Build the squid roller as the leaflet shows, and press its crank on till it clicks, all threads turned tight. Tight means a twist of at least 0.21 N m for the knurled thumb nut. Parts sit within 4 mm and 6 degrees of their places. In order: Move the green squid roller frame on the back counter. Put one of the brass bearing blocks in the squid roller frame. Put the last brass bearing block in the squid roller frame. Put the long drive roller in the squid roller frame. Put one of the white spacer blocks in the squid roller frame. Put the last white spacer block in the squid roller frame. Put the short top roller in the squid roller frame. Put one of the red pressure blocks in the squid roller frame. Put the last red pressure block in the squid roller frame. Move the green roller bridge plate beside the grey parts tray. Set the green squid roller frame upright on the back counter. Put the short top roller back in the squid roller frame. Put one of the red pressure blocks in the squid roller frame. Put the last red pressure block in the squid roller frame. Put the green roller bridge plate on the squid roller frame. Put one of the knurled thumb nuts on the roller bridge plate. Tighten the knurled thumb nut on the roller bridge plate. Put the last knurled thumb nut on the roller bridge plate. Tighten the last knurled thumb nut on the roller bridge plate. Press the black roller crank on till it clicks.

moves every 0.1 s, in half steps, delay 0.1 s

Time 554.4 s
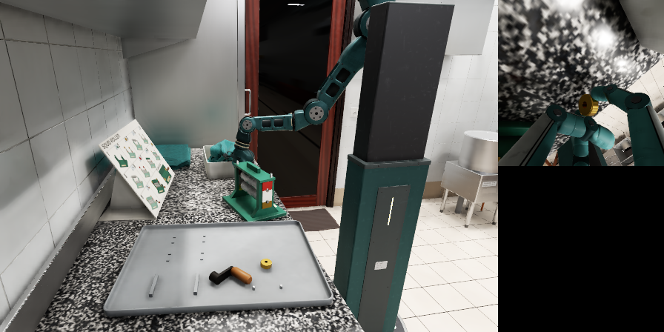C520 R503623550532594514586465537035t500529606i521512651m479512653e566549540

R504494504486500533500
R504496502486500533500
R506496502486500533500
R506496502484500535500
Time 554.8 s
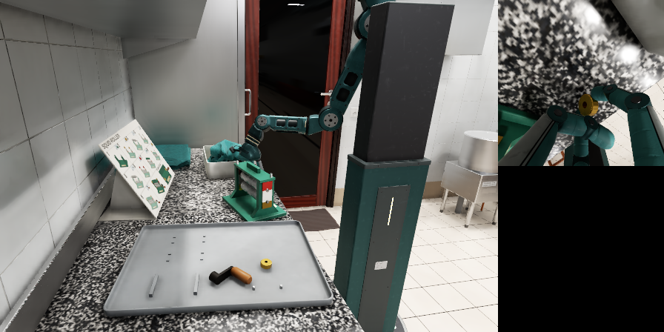C520 R503622551505600502591495540035t500529606i521512651m479512653e581555541

R506498502484500535500
R506498502486500533500
R506498502486500533500
R506498502486500533500
